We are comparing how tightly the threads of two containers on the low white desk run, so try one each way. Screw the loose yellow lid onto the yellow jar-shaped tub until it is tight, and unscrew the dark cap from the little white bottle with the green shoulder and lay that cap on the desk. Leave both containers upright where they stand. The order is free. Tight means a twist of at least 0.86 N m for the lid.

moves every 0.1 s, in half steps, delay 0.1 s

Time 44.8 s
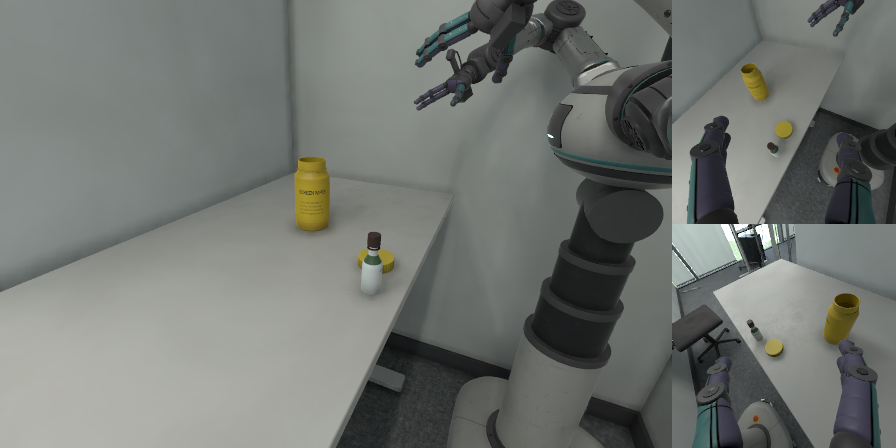C523 R550508435429552453450509586083t500450596i508549597m492549597e628466477 L535494360483560578598522504083t500550596i508451597m492451597e569504295

hold
R500504500 L500504500
R500516500e500516500 L500516500e500516500
R500532500e500534500 L500532500e500534500
R500546500e500544500 L500546500e500546500
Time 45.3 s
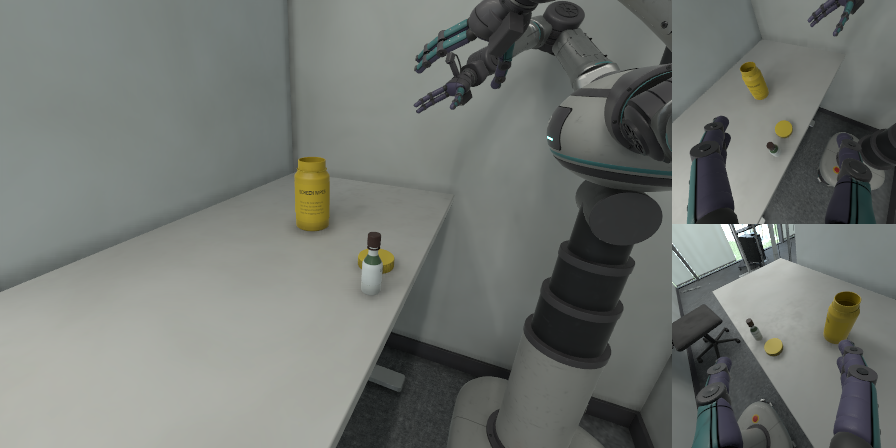C523 R550511435429552453450509586083t500450596i508549597m492549597e627467477 L535496360483560578598522504083t500550596i508451597m492451597e569506295

R500552500e497546501 L500552500e503548499
R500550500e497544501 L500548500e503546499
R500544500e500542500 L500544500e500544500
R502540501e502542501 L502542501e500542500
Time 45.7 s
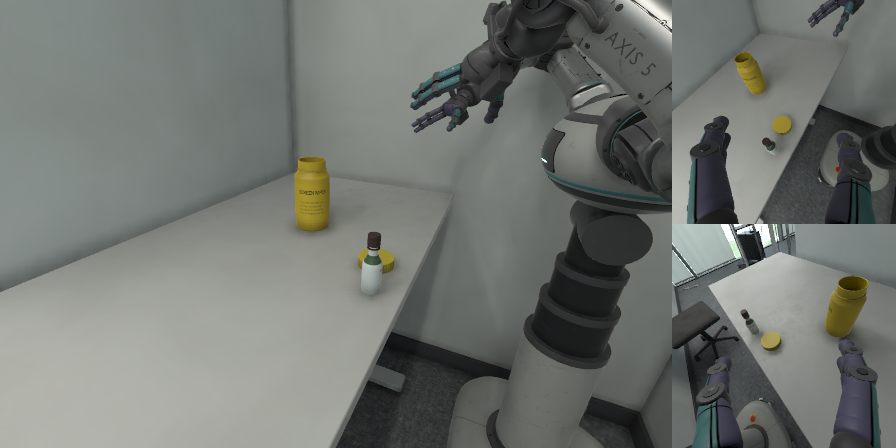C523 R550521435429552453450509586083t500450596i508549597m492549597e627476477 L535507360483560578598522504083t500550596i508451597m492451597e569515294

R500540500e502542501 L502540501e500542500
R500540500e500542500 L500538500e500540500
R500532500e503540499 L500532500e497538501
R500518500e505530499 L500520500e496526502
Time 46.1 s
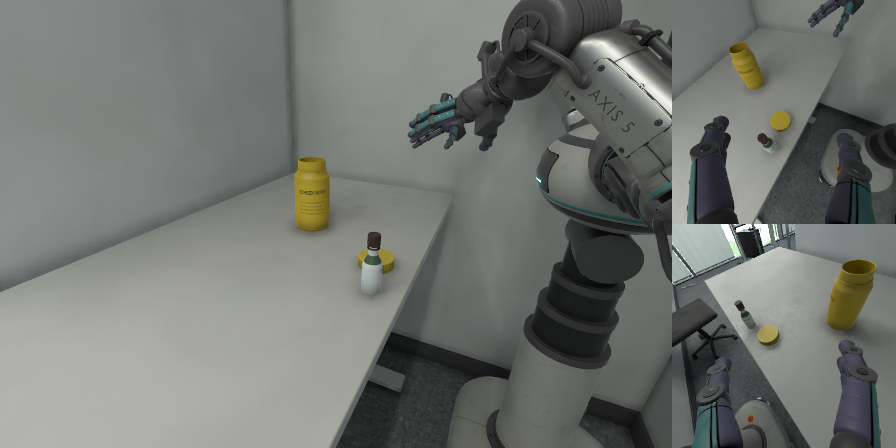C523 R550530435429552453450509586083t500450596i508549597m492549597e627485477 L535515360483560578598522504083t500550596i508451597m492451597e569524294

hold
L500500500
hold
hold
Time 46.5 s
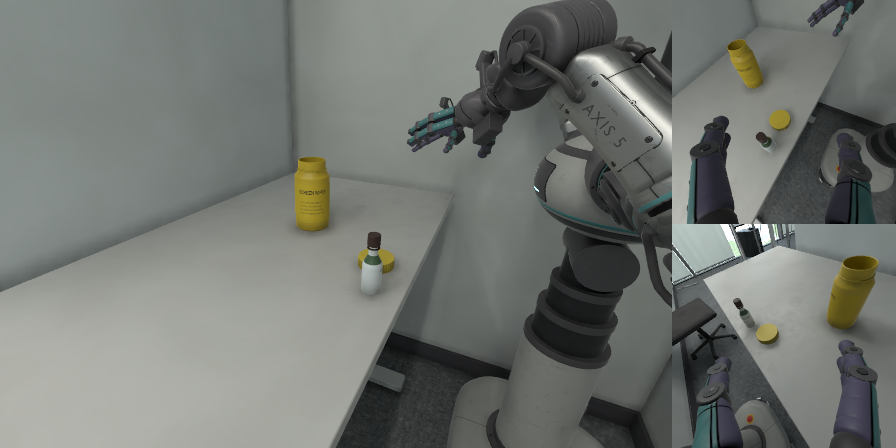C523 R550531435429552453450509586083t500450596i508549597m492549597e628489477 L535517360483560578598522504083t500550596i508451597m492451597e569527295

hold
Lt500502499i500498499m500498499
Lt500509496i500491496m500491496
Lt500517489i500483489m500483489
Lt500520485i500480485m500480485
Lt500515487i500484487m500484487
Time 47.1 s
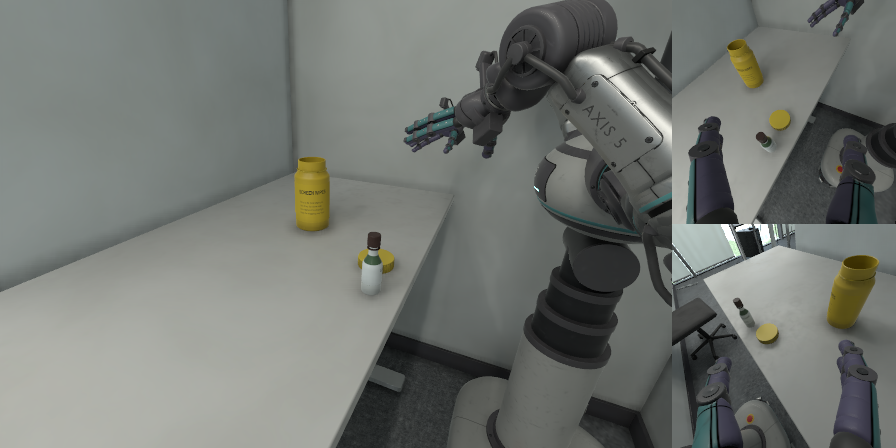C523 R550531435429552453450509586083t500450596i508549597m492549597e628489477 L535517360483560578598522504083t500558592i508443593m492443593e569528295

hold
Lt500504496
hold
hold
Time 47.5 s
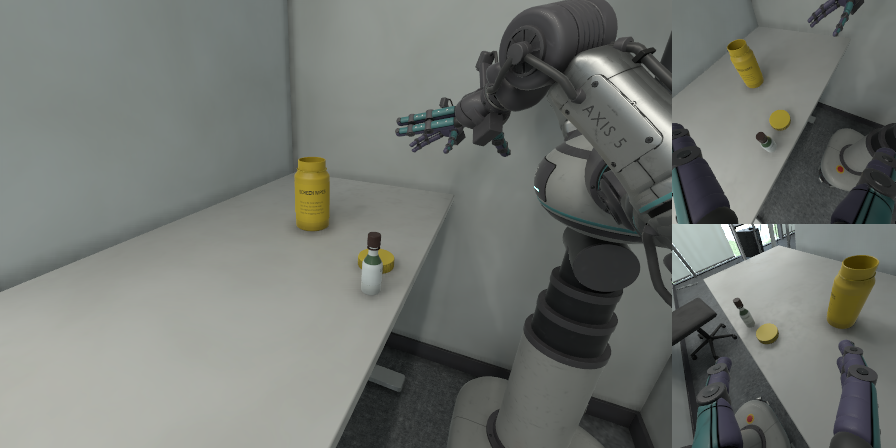C523 R550531435429552453450509586083t500450596i508549597m492549597e628489477 L535517360483560578598522504083t500573579i508428581m492428581e569528295

R479502492504500498500
R443504483510498492500
R410510471515496486500
R393518461517494482500
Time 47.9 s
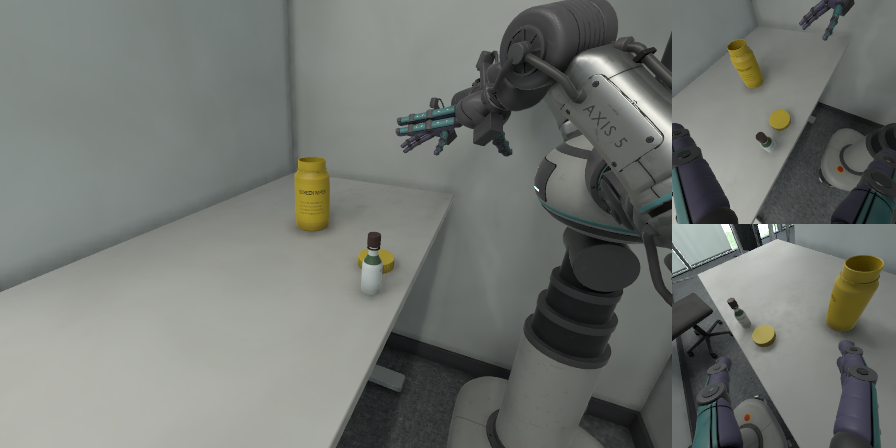C523 R542532433431557455450507586083t500450596i508549597m492549597e622488474 L535517360483560578598522504083t500573579i508428581m492428581e569528295

R402536443517494482500
R425558426517494482500
R455576418516496484500
R482588415515496486500
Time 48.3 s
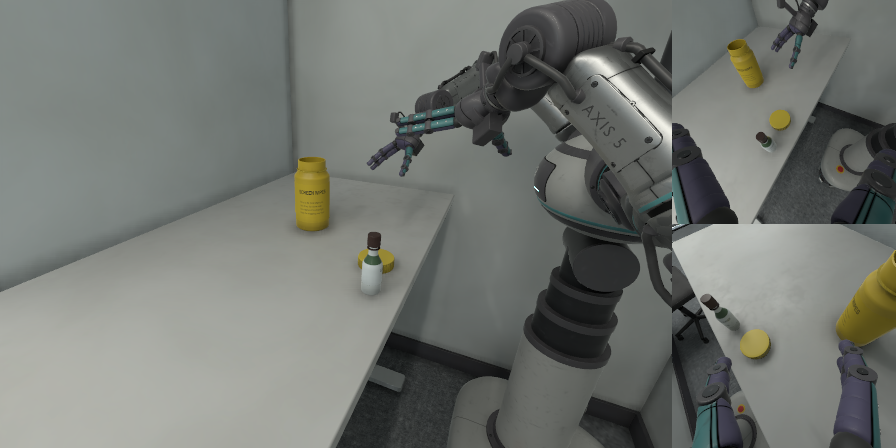C523 R524542420442571461446503584083t500450596i508549597m492549597e598490460 L535517360483560578598522504083t500573579i508428581m492428581e569528295

R498590420512496488500
R502584425511496490500
R502570437508496491500
R502556448507498492500
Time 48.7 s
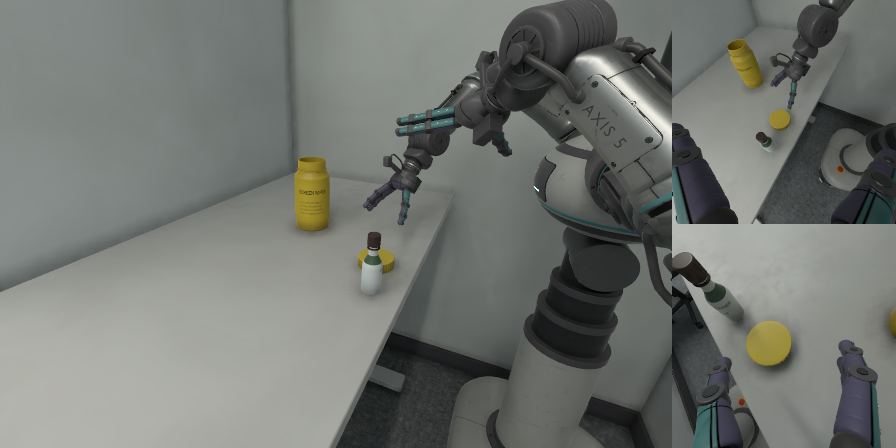C523 R522560404450579466444500583083t500450596i508549597m492549597e586495442 L535517360483560578598522504083t500573579i508428581m492428581e569528295

R501538466506498494500
R502516485
R501502498500500500500
hold
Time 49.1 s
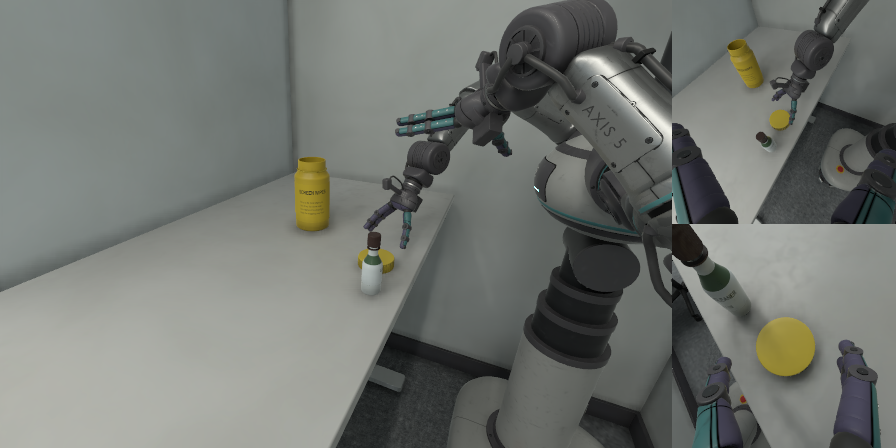C523 R523567398453582467443500582083t500450596i508549597m492549597e583500434 L535517360483560578598522504083t500573579i508428581m492428581e569528295

hold
R497512498t500503501i500498501m500498501
R491530495t500508503i500494502m500494502
R488542493t500502501i500498501m500498501
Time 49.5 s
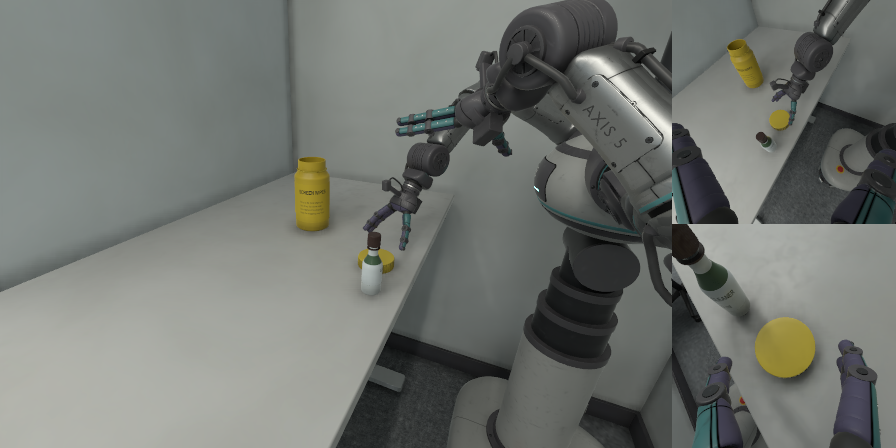C523 R522569397453582467443500582083t500451597i508548597m492548597e582500433 L535517360483560578598522504083t500573579i508428581m492428581e569528295

R486544492t500506502i500495502m500495502
R489540491t500511502i500492502m500492502
R492532493t500512502i500490502m500490502
R495518497i500493501m500493501
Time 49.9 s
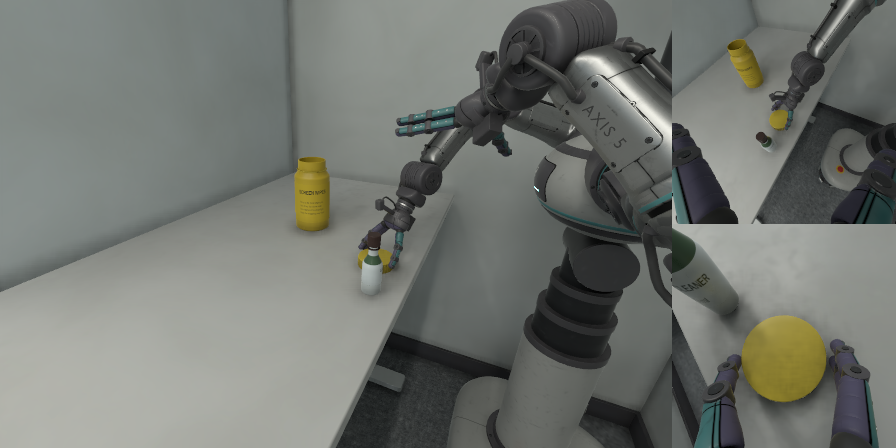C523 R520578396453582467443500582069t500461599i508541600m492541600e579508431 L535517360483560578598522504083t500573579i508428581m492428581e569528295

R498508499t500489496i500508497m500508497
Rt500487495i500510496m500510496
Rt500487495m500511496
Rt500496499i500503499m500507497
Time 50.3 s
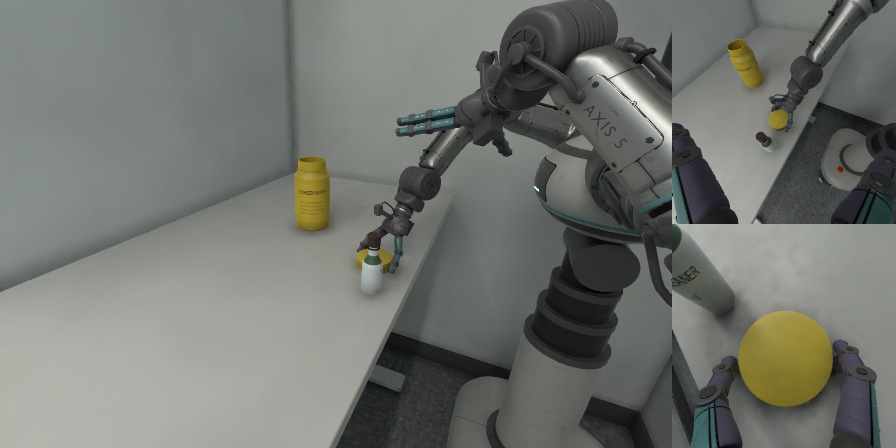C523 R519579395453582467443500582083t500452596i508547597m492546597e578510430 L535517360483560578598522504083t500573579i508428581m492428581e569528295

R498500499t500507501i500496500m500497500
R496500500t500513501i500492501m500491501
R496500500t500514500i500489500m500487501
Rt500510500i500489500m500487501
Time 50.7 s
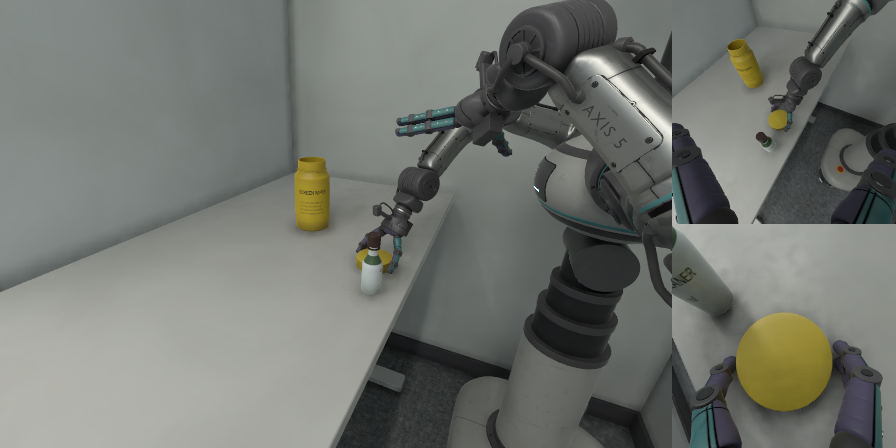C523 R518579395453582467443500582074t500459596i508543597m492545596e578511430 L535517360483560578598522504083t500573579i508428581m492428581e569528295

Rt500507500i500489500m500487501
Rt500503501i500494501m500494501
Rt500521500i500483501m500483501
Rt500536494i500471498m500472499
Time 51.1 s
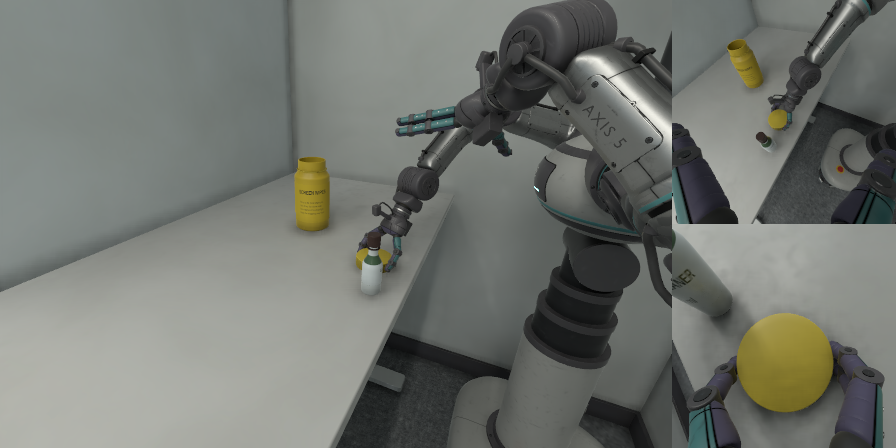C523 R518579395453582467443500582067t500461596i508539597m492540596e578511430 L535517360483560578598522504083t500573579i508428581m492428581e569528295

Rt500539492i500468497m500469498
Rt500539489i500465495m500467496
Rt500539488i500465494
hold
